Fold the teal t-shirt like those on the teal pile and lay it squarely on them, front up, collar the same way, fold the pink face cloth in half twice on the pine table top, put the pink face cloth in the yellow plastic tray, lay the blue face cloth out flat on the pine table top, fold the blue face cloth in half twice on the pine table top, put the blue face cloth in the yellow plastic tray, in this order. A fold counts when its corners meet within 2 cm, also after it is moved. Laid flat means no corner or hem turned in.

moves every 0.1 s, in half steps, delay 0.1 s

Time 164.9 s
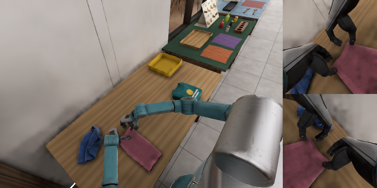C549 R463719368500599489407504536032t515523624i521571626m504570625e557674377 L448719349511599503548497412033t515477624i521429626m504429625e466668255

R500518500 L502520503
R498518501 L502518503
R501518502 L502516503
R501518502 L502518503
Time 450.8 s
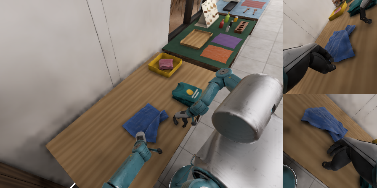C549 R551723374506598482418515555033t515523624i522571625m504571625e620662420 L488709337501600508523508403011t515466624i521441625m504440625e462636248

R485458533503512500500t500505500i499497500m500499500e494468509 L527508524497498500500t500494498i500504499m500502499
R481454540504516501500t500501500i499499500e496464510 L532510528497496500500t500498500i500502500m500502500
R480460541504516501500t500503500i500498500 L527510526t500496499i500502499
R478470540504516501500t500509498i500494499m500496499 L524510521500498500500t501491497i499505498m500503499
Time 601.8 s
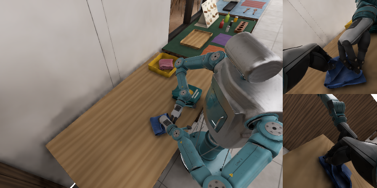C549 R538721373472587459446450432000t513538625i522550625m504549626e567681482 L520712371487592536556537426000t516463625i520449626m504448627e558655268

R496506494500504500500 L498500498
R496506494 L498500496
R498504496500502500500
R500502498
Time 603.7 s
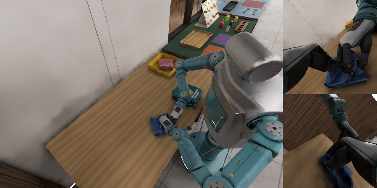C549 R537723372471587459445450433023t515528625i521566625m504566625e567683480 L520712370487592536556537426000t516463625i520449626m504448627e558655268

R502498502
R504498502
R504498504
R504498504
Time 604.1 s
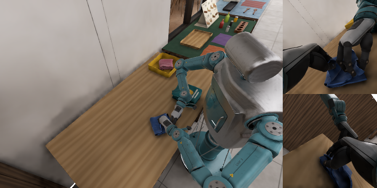C549 R538722372471587459445450433023t515528625i521566625m504566625e568683481 L520712370487592536556537426000t516463625i520449626m504448627e558655268

R502498504
R504500506
R508500508500498500500e502490508
R509498512502496500500
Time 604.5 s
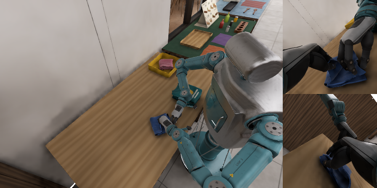C549 R539722373472587459445450433023t515528625i521566625m504566625e569683482 L520712370487592536556537426000t516463625i520449626m504448627e558655268

R509498514502496500500
R511500515502496498500
R511500515504494496500
R509498514504494496500
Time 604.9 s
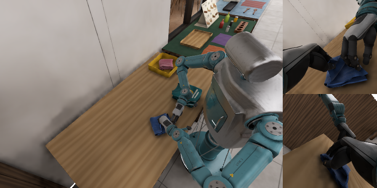C549 R541722376473588460446452431023t515528625i521566625m504566625e569680485 L520712370487592536556537426000t516463625i520449626m504448627e558655268

R507494516504494496500
R503492516506494494500
R499490518510492493500
R495488518510492491500 L500500500
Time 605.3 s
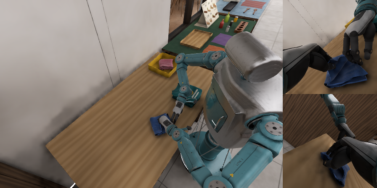C549 R542720380479590462448457426023t515528625i521566625m504566625e569675488 L520712370487592536556537426000t516463625i520449626m504448627e558655268

R495486520511492489500
R495486516510494491500
R498492508
hold
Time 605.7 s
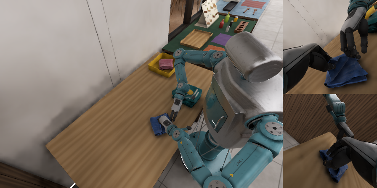C549 R542718384486594468449466421023t515528625i521566625m504566625e564666490 L520712370487592536556537426000t516463625i520449626m504448627e558655268

hold
hold
R494488510504502496500t500495500i500505500m500505500
R487478517510504495500t500490500i500510500m500510500 L502500500500496500500
R485474519512504493500 L502500498500494500500
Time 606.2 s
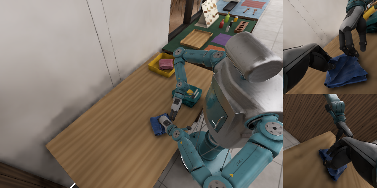C549 R541716385488595471448469421028t515526625i521568625m504568625e564664490 L520712370487592536556537426000t516463625i520449626m504448627e558655268

R485476519512506493500i500506500 L504502498500494500500
R483478517510506493500 L502500496500494502500e502504498
R483482515510508493500 L504500498500494500500e502504498
R483486513510508493500 L504502498500494500500
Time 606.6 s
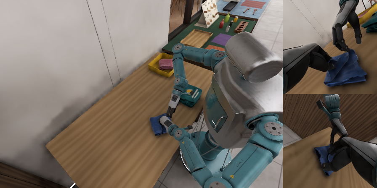C549 R538712390492597479443478421043t515518625i521576625m504576625e561656490 L521712370485592536560537429000t516463625i520449626m504448627e559657267

R483488511508508494500 L506502496500494500500
R482490509508510494500 L508502496500494500500
R480492509508514494500e485480489 L508502498500492500500
R476494507506514496500 L510506499500492500500
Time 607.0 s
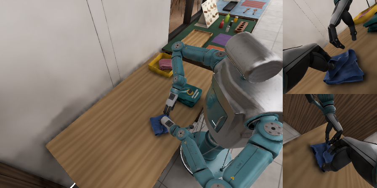C549 R534709392495599486437486424043t515518625i521576625m504576625e559651489 L522712369483592535563537432000t516463625i520449626m504448627e560659267

R476496505506516496500 L512506497500492500500
R476496503506518496500 L514506499500492500500
R476496501506518496500 L514506499500490500500
R478496499506518496500 L514506499500492500500
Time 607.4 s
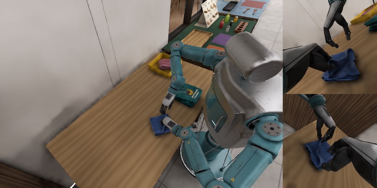C549 R529708393497600491427492432043t515518625i521576625m504576625e556649487 L525714369481592534567537436000t515463625i520449626m504448627e562663266

R480498497504518496500 L512506499500492500500
R482500495504516498500 L512508499500494500500
R484502495504516498500 L512508499500494502500
R484504493504516498500 L510508499500494502500
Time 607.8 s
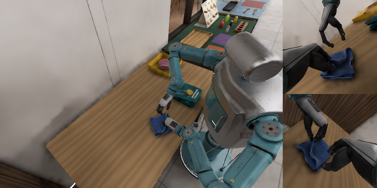C549 R525708393498600495419496441043t515518625i521576625m504576625e552649483 L527715368479592533571537440000t515463625i520449626m504448627e564667266

R482506491502516498500 L510506501502494500500
R482508491502516498500 L510506501502496500500
R485510489502516498500 L508508498500496502500
R487510487502516498500 L508510498500496502500
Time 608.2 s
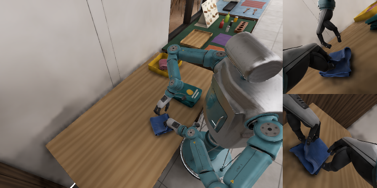C549 R521709391500600497413498451043t515518625i521576625m504576625e549650478 L529717368477592532573538443000t515463625i520449626m504448627e566670266

R489510487502516498500 L508508500502496500500
R492506492 L506504500
L502500500500500500500
R500500500
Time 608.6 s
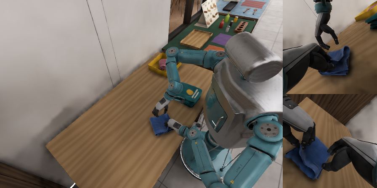C549 R519711389501600498409500459043t515518625i521576625m504576625e546652473 L531718368476592533574539445000t515463625i520449626m504448627e567673266

R500500500500500500500
R500502500
R502510498
R504518498e498504496
R504520498
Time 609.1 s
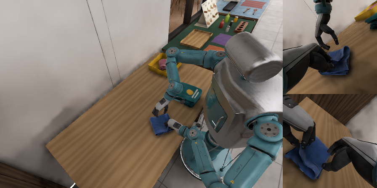C549 R519712389501600498409500459043t515518625i521576625m504576625e546653473 L531718368476592532574539444000t515463625i520449626m504448627e567673266

R504518498
R504518498
R502518500
R502516500
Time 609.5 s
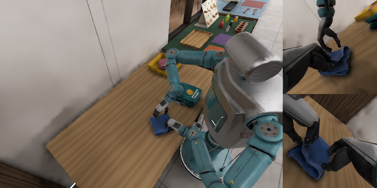C549 R520716388501600498409500459043t515518625i521576625m504576625e545655472 L531718368476592532574539444000t515463625i520449626m504448627e567673266

R502514500
R502516500 L502502500
R502516500
R502514500
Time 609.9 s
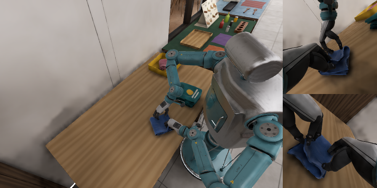C549 R521719389501600498409500459043t515518625i521576625m504576625e546657472 L531718368476592532574539444000t515463625i520449626m504448627e567673266

R502514502
R502514502 L502502500
R500510502
R500506500 L502502500
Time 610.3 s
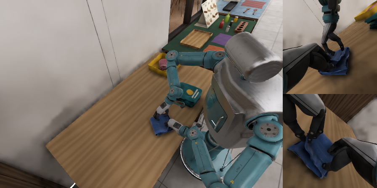C549 R521722389501600498409500459043t515518625i521576625m504576625e546659472 L531718368476592532574539444000t515463625i520449626m504448627e567673266

R500506500t500499500 L502500500
L504500502
L504502502
L504502500
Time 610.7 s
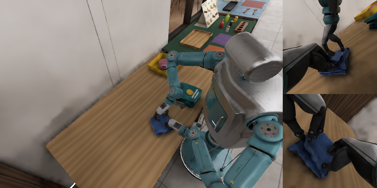C549 R521723389501600498409500459043t515518624i521576625m504576625e547659472 L532718368476592532574539444000t515463625i520449626m504448627e567673267

Rm500501500 L504502500
Rt501499500 L504502500502502502500
Rm501501500 L506502500
L506502500
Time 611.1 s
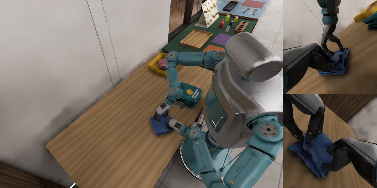C549 R521723389501600498409500459043t515518624i521576625m504576625e547659472 L533719368476591533573539444000t515463625i520449626m504448627e568674266

L506502500
L504502500500502502500e498496500
hold
L500500500500500500500
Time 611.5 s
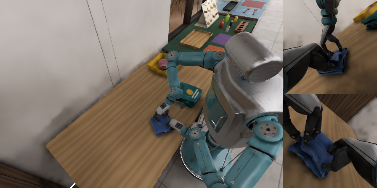C549 R521723389501600498409500459043t515518624i521576625m505576625e547659472 L534719368475591533572540444000t515463625i520449626m504448627e569674266

Rm499500500
Lt501484494
Rt500498500 L502500500498500498500t501490496i500506497m500503497
L504500498496500496500t500501499i501494500m500493499
L504500498494500496500t500509499i501487500m500489499
